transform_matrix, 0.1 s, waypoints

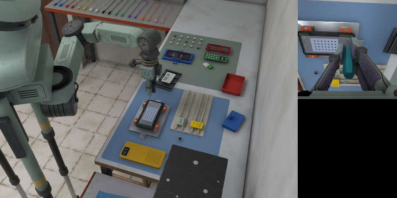R 572 126 106, 0 0 -100, 47 88 0, 12. Base. Camera 402 -781 926, 13 72 -69, 98 -19 -1
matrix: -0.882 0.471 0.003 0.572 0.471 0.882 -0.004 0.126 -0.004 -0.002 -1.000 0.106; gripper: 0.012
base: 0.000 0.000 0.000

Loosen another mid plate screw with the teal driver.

matrix: -0.883 0.469 0.004 0.573 0.469 0.883 -0.003 0.126 -0.005 0.000 -1.000 0.101; gripper: 0.000
